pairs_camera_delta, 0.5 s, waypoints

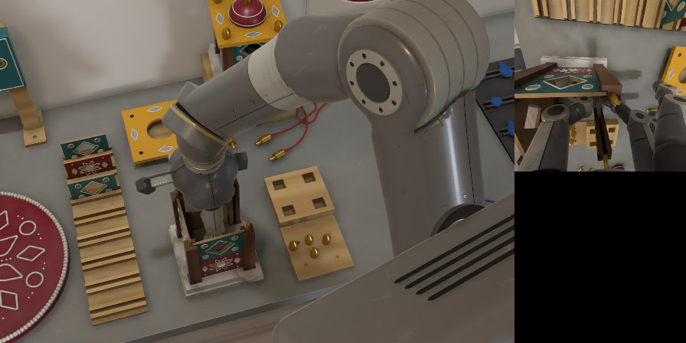R -83 61 1210, -4 46 88, -27 -86 44, 0, tips 0 -12 175, 30 98 175, 0 9 178, -30 104 173. Base. Camera 1931, 1 -57 -82

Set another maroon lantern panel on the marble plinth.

position x=+0 y=+1 z=+1 grip=+10 thumb thumb_x=+0 thumb_y=-7 thumb_z=+0 index index_x=+0 index_y=+7 index_z=-4 middle middle_x=+0 middle_y=+8 middle_z=+0 ring ring_x=+0 ring_y=+2 ring_z=-2 | base forward=+0 left=+0 turn_left=+0.0
